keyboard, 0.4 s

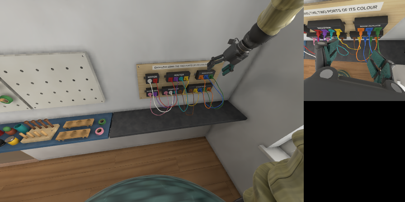R 383 245 580, -21 86 47, 96 28 -7, 91. Base. Camera 1403, 0 65 76, 100 0 0

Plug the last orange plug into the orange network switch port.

> a20 r9 w1 e1 l5 x1
